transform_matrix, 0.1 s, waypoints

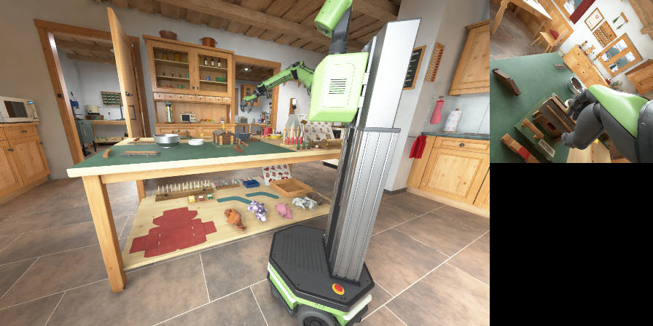R 574 -462 1034, 25 -9 -96, 70 70 12, 33, tips 15 23 124, 23 71 125, 6 71 125, -10 40 66. Base. Camera 179 842 988, 28 -92 -27, -95 -30 2
matrix: -0.663 0.704 0.254 0.574 0.708 0.700 -0.091 -0.462 -0.242 0.120 -0.963 1.034; gripper: 0.033; thumb: 0.015 0.023 0.124; index: 0.023 0.071 0.125; middle: 0.006 0.071 0.125; ring: -0.010 0.040 0.066
base: 0.000 0.000 0.000

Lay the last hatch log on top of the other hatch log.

matrix: -0.676 0.709 0.199 0.574 0.705 0.701 -0.105 -0.462 -0.214 0.070 -0.974 1.025; index: 0.023 0.071 0.126; middle: 0.006 0.071 0.126
base: 0.000 0.000 -0.001
